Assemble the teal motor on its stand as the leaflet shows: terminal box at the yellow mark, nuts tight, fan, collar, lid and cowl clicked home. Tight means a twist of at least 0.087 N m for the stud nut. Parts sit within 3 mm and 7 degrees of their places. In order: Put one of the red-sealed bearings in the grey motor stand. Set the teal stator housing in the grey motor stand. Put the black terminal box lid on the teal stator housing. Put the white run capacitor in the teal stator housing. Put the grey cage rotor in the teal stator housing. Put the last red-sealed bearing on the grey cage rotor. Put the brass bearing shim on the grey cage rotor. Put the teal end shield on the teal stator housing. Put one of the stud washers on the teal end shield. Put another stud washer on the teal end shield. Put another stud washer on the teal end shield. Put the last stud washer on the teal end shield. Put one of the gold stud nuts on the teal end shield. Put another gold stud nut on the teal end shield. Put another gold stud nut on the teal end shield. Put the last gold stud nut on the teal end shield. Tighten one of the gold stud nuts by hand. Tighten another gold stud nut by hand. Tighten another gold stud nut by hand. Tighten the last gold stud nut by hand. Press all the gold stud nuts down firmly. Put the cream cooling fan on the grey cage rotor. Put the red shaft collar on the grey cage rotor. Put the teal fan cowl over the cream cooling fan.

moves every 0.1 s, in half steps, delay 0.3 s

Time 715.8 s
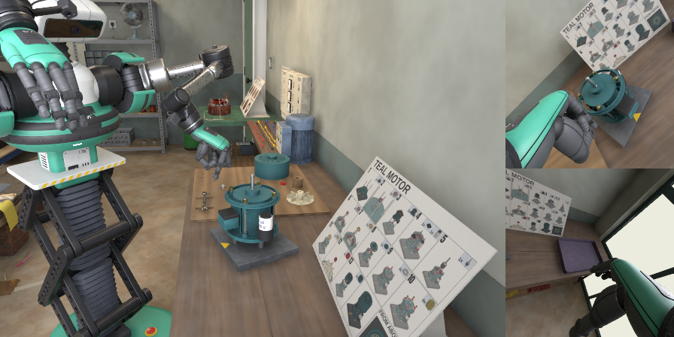C520 R419527390499600500580501440096t515488623i521606624m504606625r487607622l472604602e327517381 L475583468500600500400500500000t521456580i518453624m506456574r490460566l478462559e470515549

L502516500
L500506500
hold
hold
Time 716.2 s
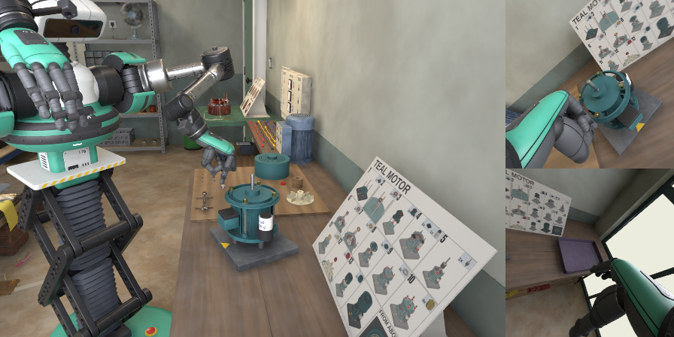C520 R419527389499600501580501440096t515488623i521606624m504606625r487607622l472604602e327517381 L478586465500600500401500485000t521456580i518453624m506456574r490460566l478462559e471516542

L514494495
L527490492
L526492494e498490500
L520498495e498492498
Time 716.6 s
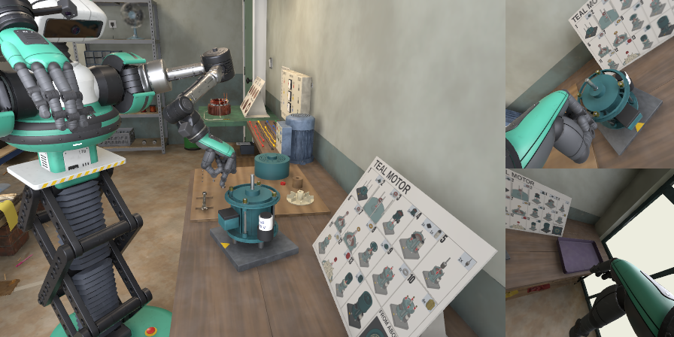C520 R419527390499600501580501440096t515488623i521606624m504606625r487607622l472604602e327517381 L478587465500600500401500484000t521456580i518453624m506456574r490460566l478462559e471516542

L510506497
L502512498
L500510500
hold
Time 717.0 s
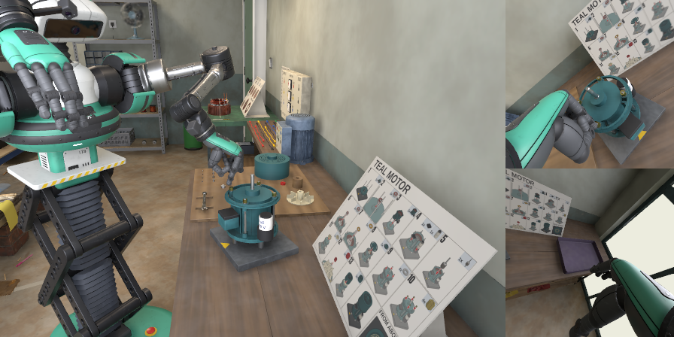C520 R419527390499600501580501440096t515488623i521606624m504606625r487607622l472604602e327517381 L484586464500600500401500485000t521456580i518453624m506456574r490460566l478462559e471515542

Li499498501
hold
L498506500i499497501
L498500498i499496501
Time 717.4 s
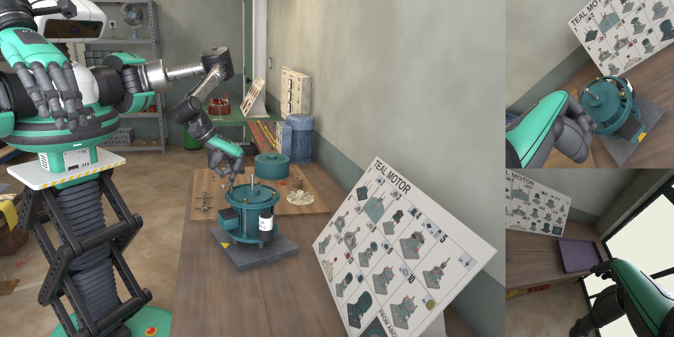C520 R419527390499600500580501440096t515488623i521606624m504606625r487607622l472604602e327517381 L484586463500600500401500484000t521456580i518454624m506456574r490460566l478462559e471516541

L498496494
L503498482i499497501
L504506476i500498501
L497512484i500499501
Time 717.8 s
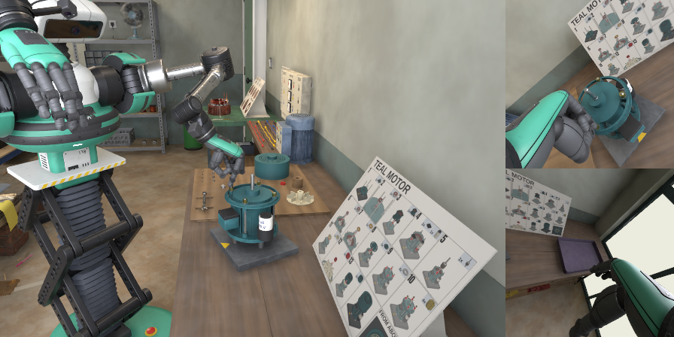C520 R419527390499600501580501440096t515488623i521606624m504606625r487607622l472604602e327517381 L484586463500600500401500484000t521456580i517453624m506456574r490460566l478462559e471516541

L492512495
L500508502
L508504505
hold
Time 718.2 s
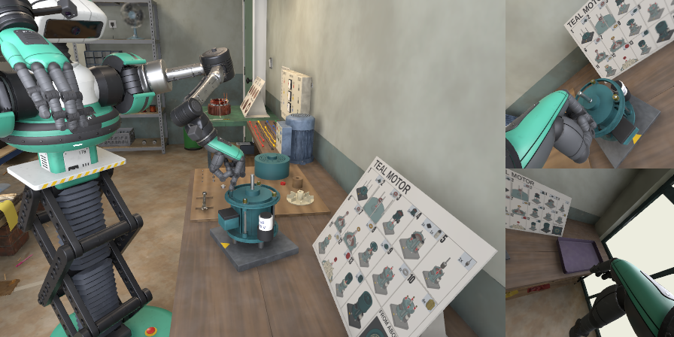C520 R419527389499600501580501440096t515488623i521606624m504606625r487607622l472604602e327517381 L484588459500600500401500485000t521456580i517451625m506456574r490460566l478462559e471517537

L502500500
hold
hold
hold
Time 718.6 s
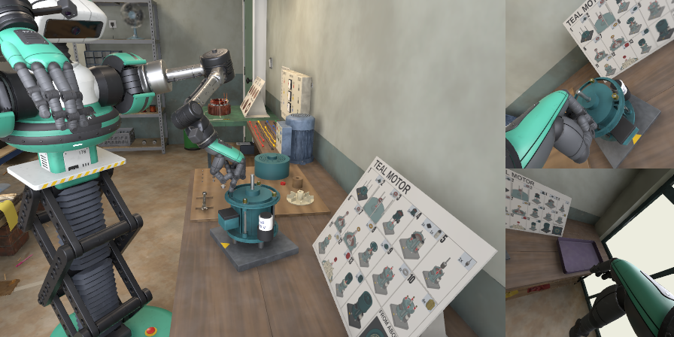C520 R419527390499600500580501440096t515488623i521606624m504606625r487607622l472604602e327517381 L485589460500600500401500485000t521456580i518453624m506456574r490460566l478462559e471517538

hold
L494500526
L491500547
L493500540
L494502534504498500500
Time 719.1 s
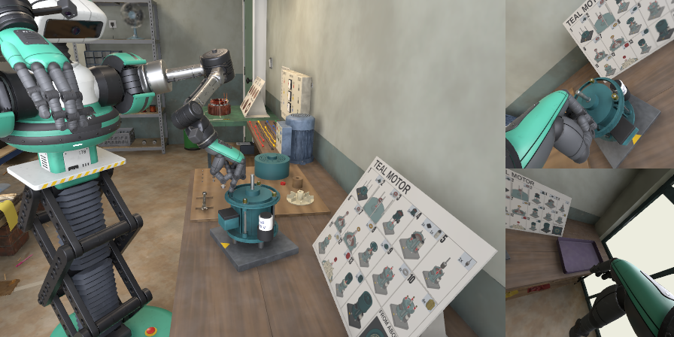C520 R419527390499600501580501440096t515488623i521606624m504606625r487607622l472604602e327517381 L485589460500600500401500485000t521456580i518453624m506456574r490460566l478462559e471517537

L490502531
L486502531i498499500
L486502531i498499500
L486502531i497500500
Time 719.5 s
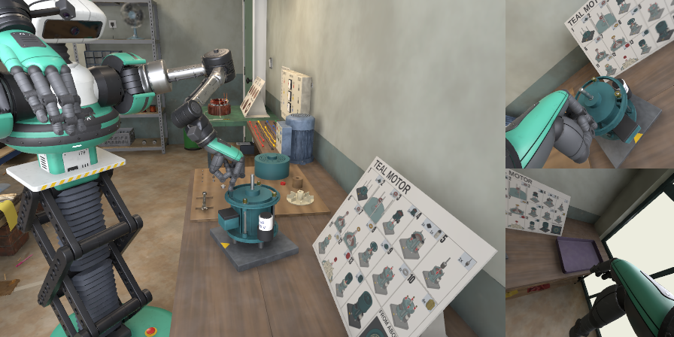C520 R419528387499600501580502440096t515488623i521606624m504606625r487607622l472604602e327517381 L484589462501600498401501486000t521456580i519453624m506456574r490460566l478462559e471517542

L488502531
hold
hold
Li499500500
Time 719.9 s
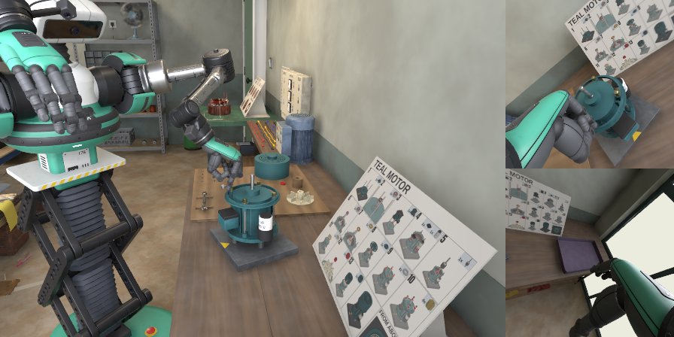C520 R419528388499600501580501440096t515488623i521606624m504606625r487607622l472604602e327517381 L483588462501600498401501486000t521456580i518453624m506456574r490460566l478462559e471517542

Li500501500
hold
L498500498
L498498498
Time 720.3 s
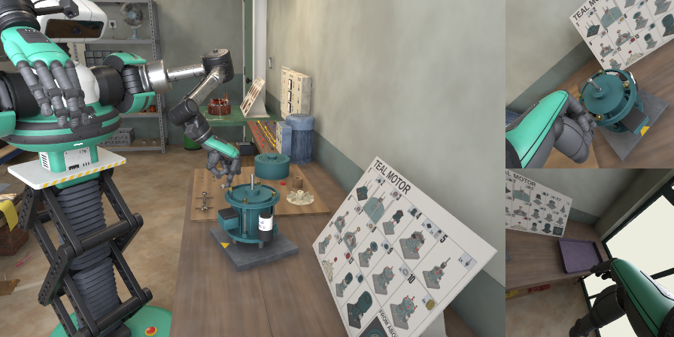C520 R419527391499600500580501440096t515488623i521606624m504606625r487607622l472604602e327517381 L482589467500600499401500484000t521456580i517451625m506456574r490460566l478462559e471517544

L500500496
L500500494
hold
hold
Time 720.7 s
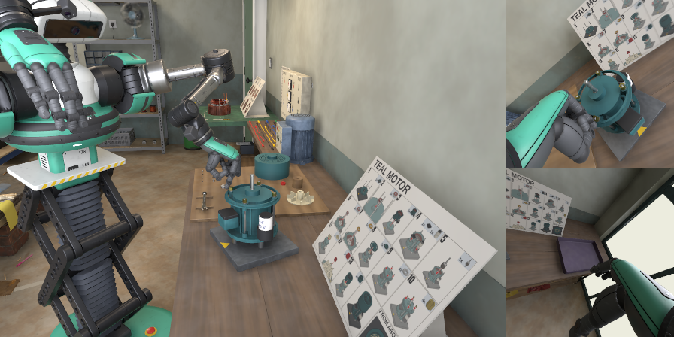C520 R419527390499600501580501440096t515488623i521606624m504606625r487607622l472604602e327517381 L481589465500600500401500485000t521456580i517452625m506456574r490460566l478462559e471517542

hold
hold
L492496495
L483494491e499492488
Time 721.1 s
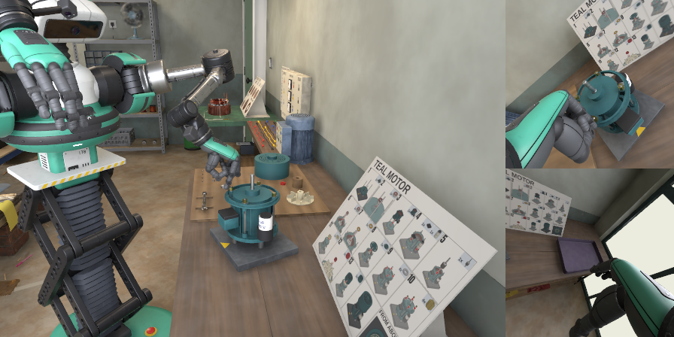C520 R419527390499600501580501440096t515488623i521606624m504606625r487607622l472604602e327517381 L481589465500600500401500485000t521456580i517453624m506456574r490460566l478462559e471518542

L482492493e497488486
L488492497
L494496502
hold
hold
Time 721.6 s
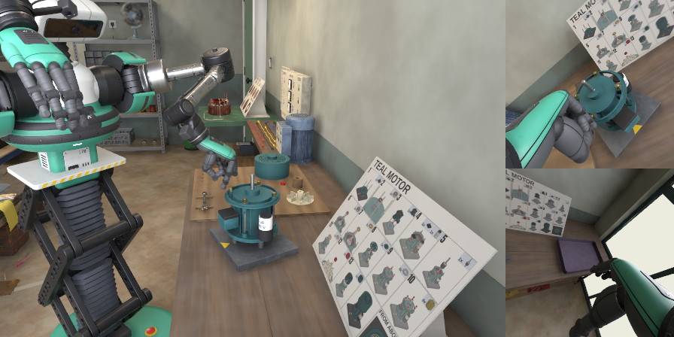C520 R419527389499600501580501440096t515488623i521606624m504606625r487607622l472604602e327517381 L479588463500600500401500484000t521456580i517452624m506456574r490460566l478462559e471516540

L500498500
hold
hold
L500500502
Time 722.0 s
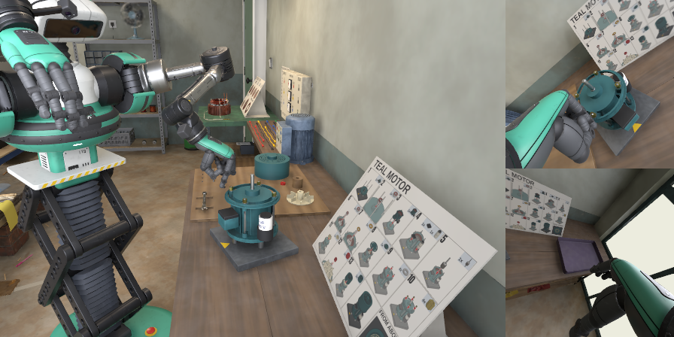C520 R419527390499600501580501440096t515488623i521606624m504606625r487607622l472604602e327517381 L478587464500600500401500485000t521456580i517452624m506456574r490460566l478462559e471516540

L500498506
L499498508
hold
hold
hold
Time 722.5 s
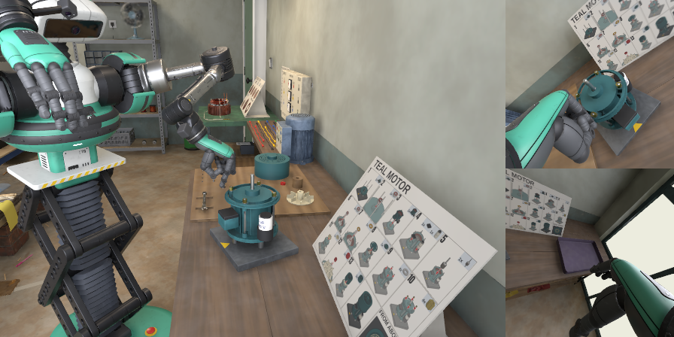C520 R419527390499600501580501440096t515488623i521606624m504606625r487607622l472604602e327517381 L478587464500600500401500485000t521456580i517452624m506456574r490460566l478462559e471516541

L500500496500516500500
L503502492500532500500
L502504494500536500500
L500504494500536500500
L501502492500536500500
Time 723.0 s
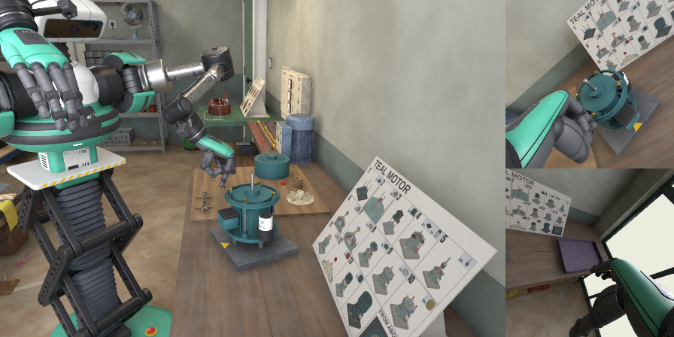C520 R419527389499600501580501440096t515488623i521606624m504606625r487607622l472604602e327517381 L478587464500600500401500489000t521456580i517452624m506456574r490460566l478462559e471516542

L503502490500534500500
L515504491500522500500e499500516
L525504490e500498502
L523502491e500500496
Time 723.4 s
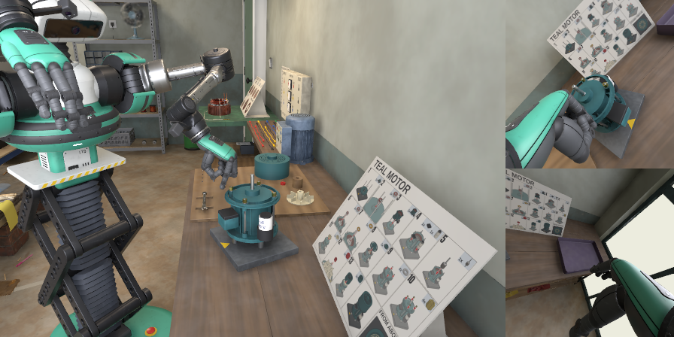C520 R419527390499600501580501440096t515488623i521606624m504606625r487607622l472604602e327517381 L479588462500600500401500517000t521456580i517452624m506456574r490460566l478462559e471517548

L514504495e502502502
L506500498e500500500
hold
hold
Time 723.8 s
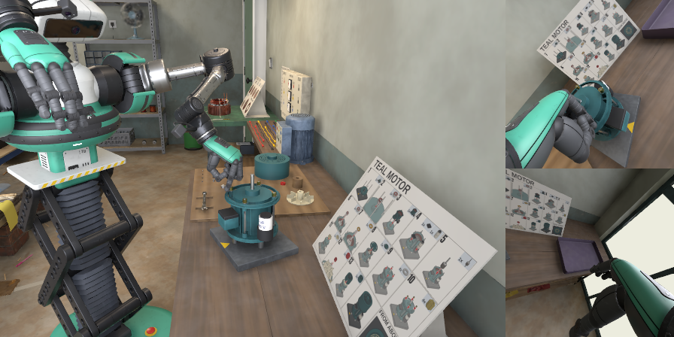C520 R419527390499600501580501440096t515488623i521606624m504606625r487607622l472604602e327517381 L483589460500600501404500527000t521456580i517452624m506456574r490460566l478462559e471517549

hold
L506500524
L511502545
L509502539500500500500
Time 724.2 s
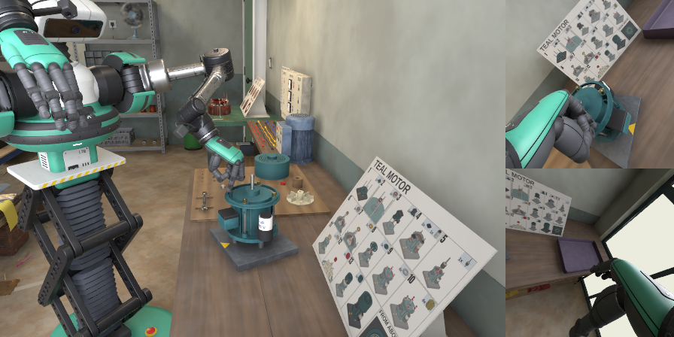C520 R419527390499600501580501440096t515488623i521606624m504606625r487607622l472604602e327517381 L484589460500600500404500526000t521456580i517452624m506456574r490460566l478462559e471517549

L508502533
L506502532i499500500
L504502532
L506502532504496500500
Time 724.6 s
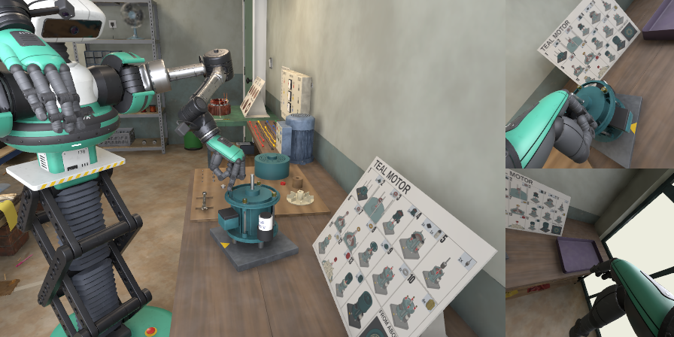C520 R418528388499600501580501440096t515488623i521606624m504606625r487607622l472604602e327517381 L484589462500600499404501528000t521456580i518452625m506456574r490460566l478462559e470518554

L506502532i498503499
hold
Li498505498
Li499506498
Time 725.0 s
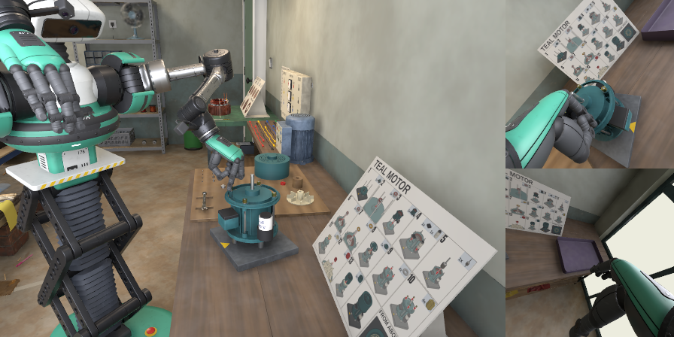C520 R419528388499600501580501440096t515488623i521606624m504606625r487607622l472604602e327517381 L483588462500600498404501528000t521456580i518449626m506456574r490460566l478462559e470518554

hold
Li499506498
L506502534i499507497
L504502536i499508497
hold
Li499508497
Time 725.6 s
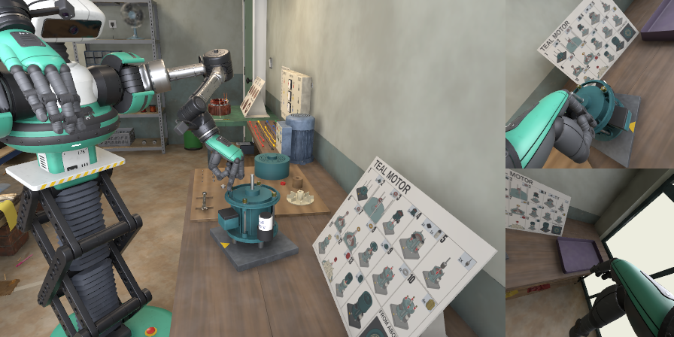C520 R419528388499600501580501440096t515488623i521606624m504606625r487607622l472604602e327517381 L483588462500600498404501529000t521456580i518449626m506456574r490460566l478462559e470518555

Li499509497
Li500509497
hold
Li501511496
L501502538i501511496
Li501511496
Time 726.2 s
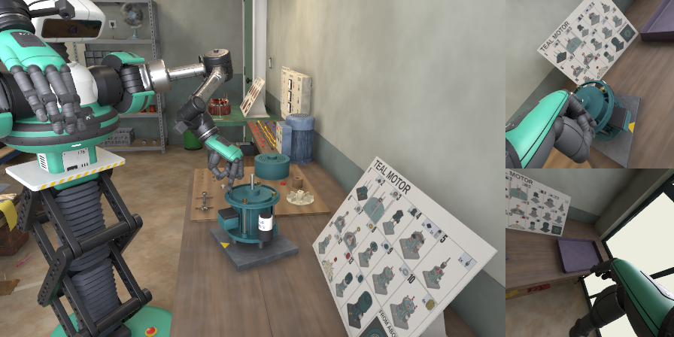C520 R419528388499600501580501440096t515488623i521606624m504606625r487607622l472604602e327517381 L483588462500600498404501529000t521456580i517449625m506456574r490460566l478462559e470518555

Li501512495
Li502513495
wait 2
L499502538i502514495
L499504538i502515494
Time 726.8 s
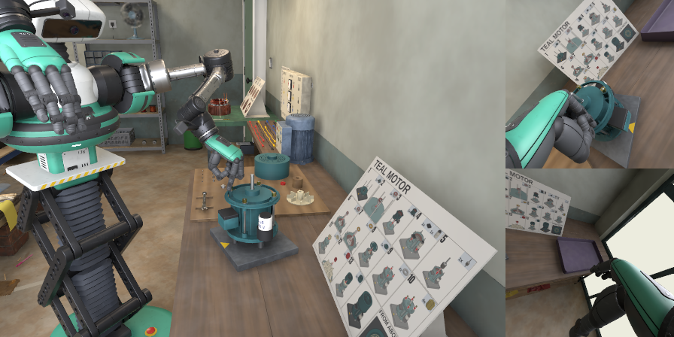C520 R419528388499600501580501440096t515488623i521606624m504606625r487607622l472604602e327517381 L483588462500600497404501529000t521456580i517449625m506456574r490460566l478462559e470518555

Li502516494
Li502515494
hold
L500504536i501513495
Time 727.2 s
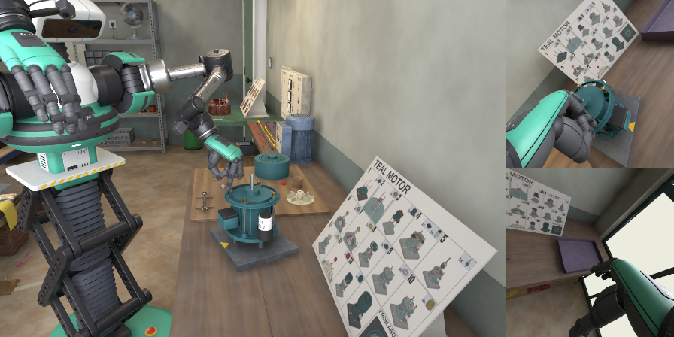C520 R419528388499600501580501440096t515488623i521606624m504606625r487607622l472604602e327517381 L483588462501600497404501528000t521456580i518450625m506456574r490460566l478462559e470518555

hold
Li501512495
Li499497501
L498498496i499494502
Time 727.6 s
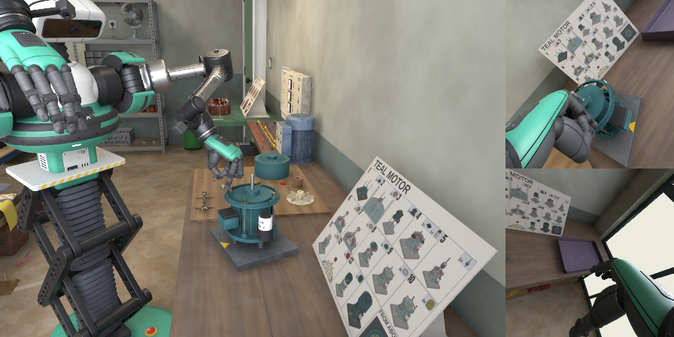C520 R419528388499600501580501440096t515488623i521606624m504606625r487607622l472604602e327517381 L482588463501600498404501528000t521456580i518453624m506456574r490460566l478462559e470518555

L497500492
L496500496i499495502
hold
Li500498501
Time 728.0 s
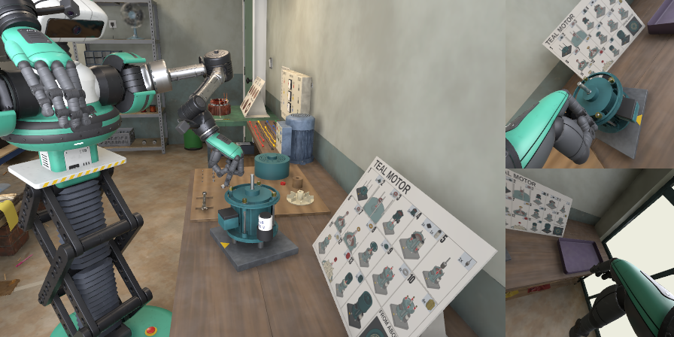C520 R419527391499600500580501440096t515488623i521606624m504606625r487607622l472604602e327517381 L483589469500600500403500526000t521457581i518456623m506456574r490460566l478462559e469518557

Li500499500
L498498500
L492496495
L486494495i500501500
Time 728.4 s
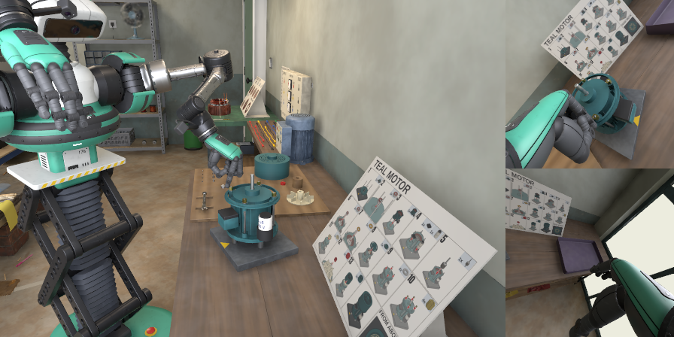C520 R419527390499600501580501440096t515488623i521606624m504606625r487607622l472604602e327517381 L482589467500600500404500526000t521456580i517452625m506456574r490460566l478462559e470518556

L488492499i500500501
L492492503
L496494504
hold
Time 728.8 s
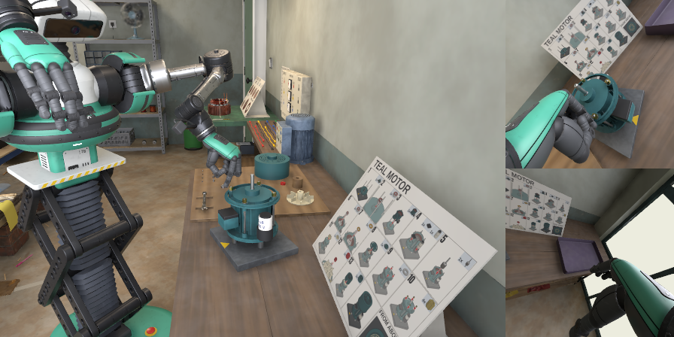C520 R419527389499600501580501440096t515488623i521606624m504606625r487607622l472604602e327517381 L481588467500600500404500526000t522456580i517452624m506456574r490460566l478462559e470518556

hold
hold
L496486502500502500500
L490474505502506500500e495484512
L471480514504518498500e493488520
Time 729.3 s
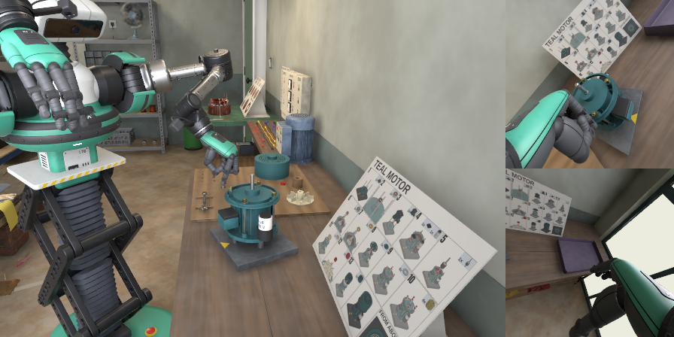C520 R419527390499600501580501440096t515488623i521606624m504606625r487607622l472604602e327517381 L480587467500600500404500526000t522456580i518453624m506456574r490460566l478462559e470518556

L459492519506528498500e492496530
L471498508506534498500
L495498492506536496500
L515498479508536497500
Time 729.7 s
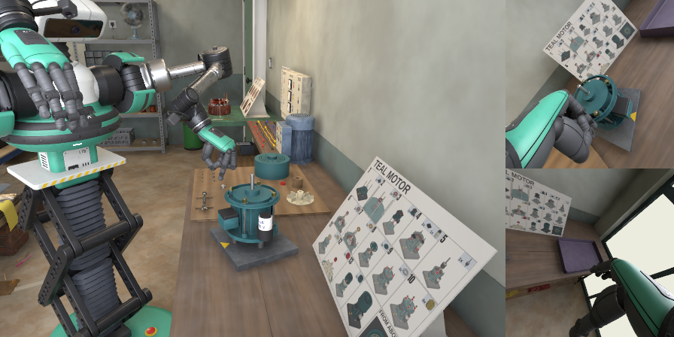C520 R419527390499600501580501440096t515488623i521606624m504606625r487607622l472604602e327517381 L477584469501600501405500533000t522456580i518453624m506456574r490460566l478462559e469516559

L528498468506536496500
L539498460504536494500
L547498457504536494500e503490478
L549498455504536494500e504490472
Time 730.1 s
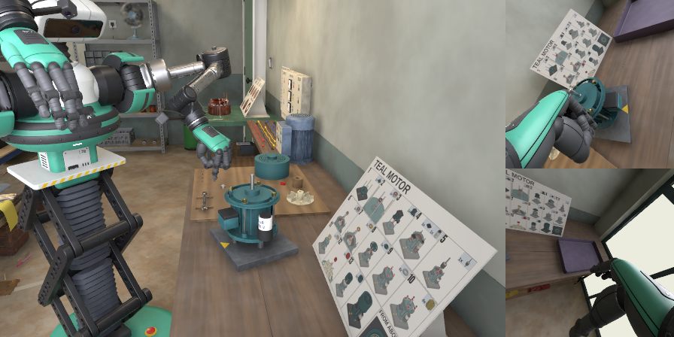C520 R419527390499600500580501440096t515488623i521606624m504606625r487607622l472604602e327517381 L475583468504600507417500556000t522456580i518453624m506456574r490460566l478462559e468516561

L549498455505536492500
L547500457505534492500
L543498461502530494500
L528512476500520496500
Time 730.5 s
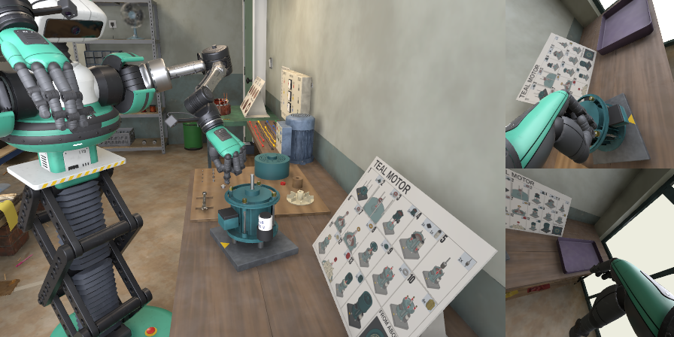C520 R419527390499600500580501440096t515488623i521606624m504606625r487607622l472604602e327517381 L484583459511599509436500577000t522456580i518453624m506456574r490460566l478462559e469514557

L513522491
L504518498498502500500
hold
hold
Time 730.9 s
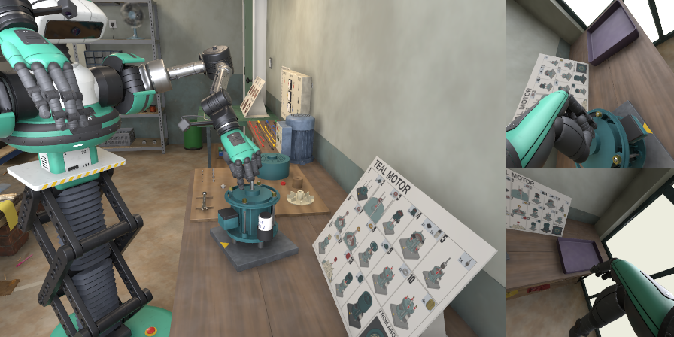C520 R419527389499600500580501440096t515488623i521606624m504606625r487607622l472604602e327517381 L493584451517598509454499589000t522456580i518453624m506456574r490460566l478462559e470515551

hold
L501496488
L502494474
L502496472
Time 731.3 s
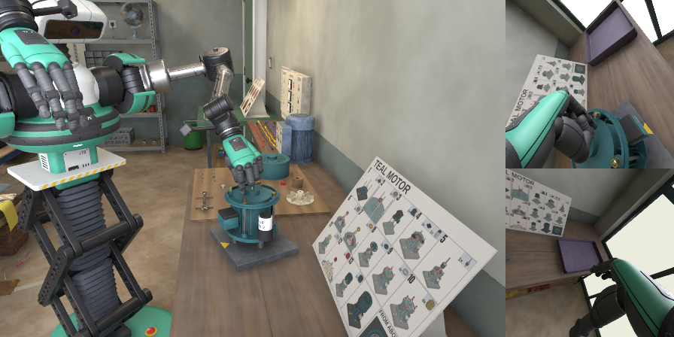C520 R419527390499600500580501440096t515488623i521606624m504606625r487607622l472604602e327517381 L494586451517598509455500589000t522456580i518453624m506456574r490460566l478462559e470517551

L503498480500500498500
L501506490
L500512498
L500510500
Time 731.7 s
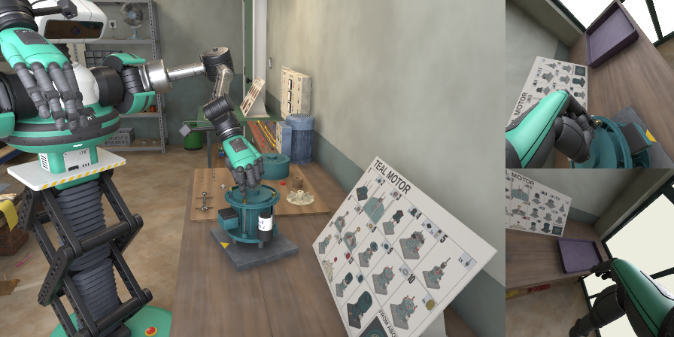C520 R419527389499600501580501440096t515488623i521606624m504606625r487607622l472604602e327517381 L494586446517598509455500589000t522456580i518453624m506456574r490460566l478462559e471516547

hold
hold
Li499497501
hold
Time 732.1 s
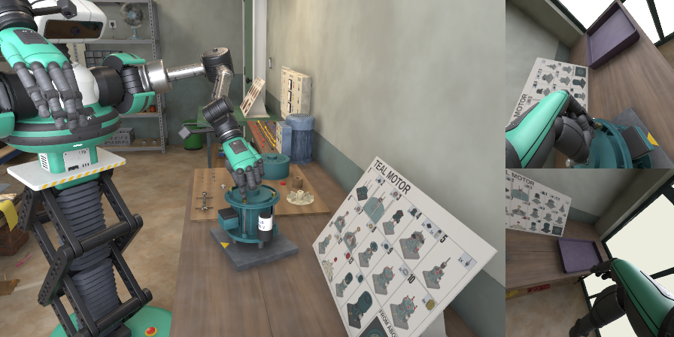C520 R419527390499600500580501440096t515488623i521606624m504606625r487607622l472604602e327517381 L494586445518598508455501589000t522456580i518455624m506456574r490460566l478462559e471517545

L496502502i499496501e498490496
L492498499i499495501e498490496
L484500493
L479508491i499497501
L484510497i500498501
L494512504
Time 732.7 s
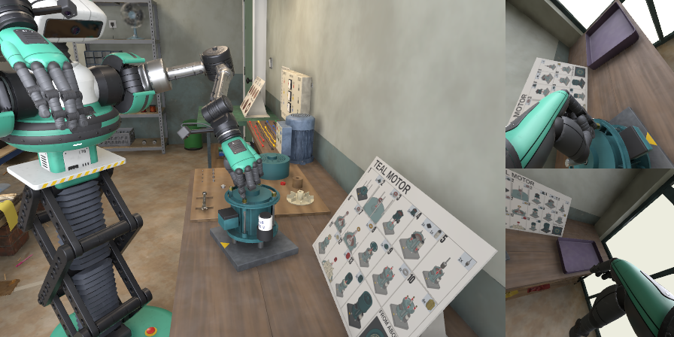C520 R419527390499600500580501440096t515488623i521606624m504606625r487607622l472604602e327517381 L493586445518598508455500589000t521456580i517453624m506456574r490460566l478462559e471515545

L500510502i500501500
L504504496i500501500
hold
L500500496
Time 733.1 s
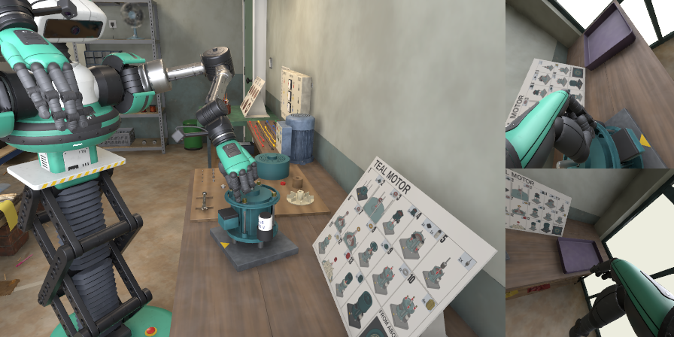C520 R419527389499600501580501440096t515488623i521606624m504606625r487607622l472604602e327517381 L491588444518598509455500589000t522456580i517451625m506456574r490460566l478462559e471516544

hold
hold
L523498514
L543500523
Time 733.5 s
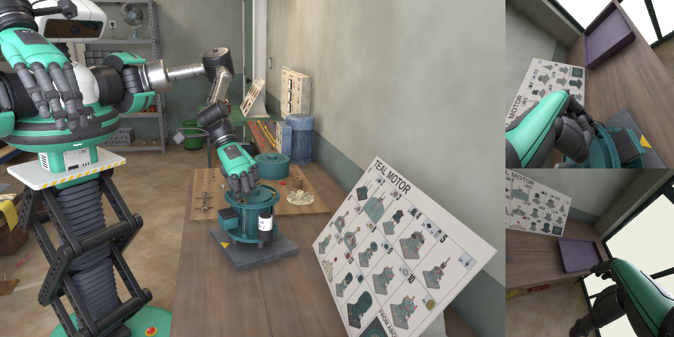C520 R419527390499600501580501440096t515488623i521606624m504606625r487607622l472604602e327517381 L491589443518598509455500589000t522456580i517452624m506456574r490460566l478462559e471517543

L537500520
L531502520
L529502522
L526502524
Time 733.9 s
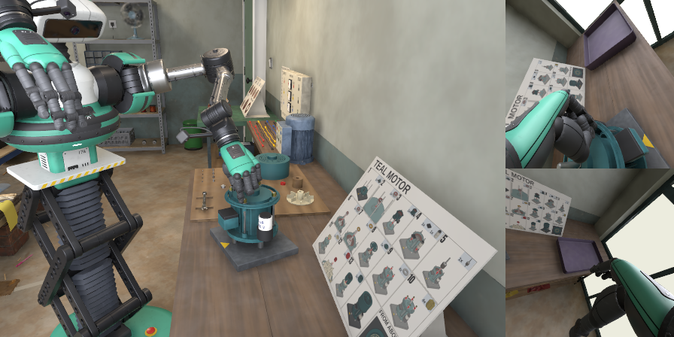C520 R418527389499600501580501440096t515488623i521606624m504606625r487607622l472604602e327517381 L493589444517598508456501590000t521456580i518454624m506456574r490460566l478462559e471517544

L526502524i498500500
L526502526
hold
hold
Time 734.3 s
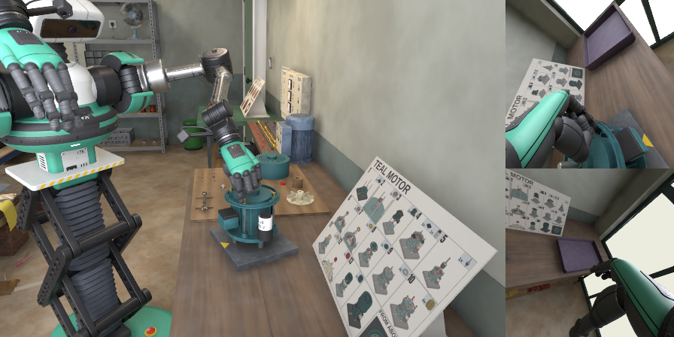C520 R418527389500600501580501440096t515488623i521606624m504606625r487607622l472604602e327517381 L493589444516598507457501590000t521456580i518451625m506456574r490460566l478462559e471518545

Li499504498
Li499505498
hold
L532504524i499504499
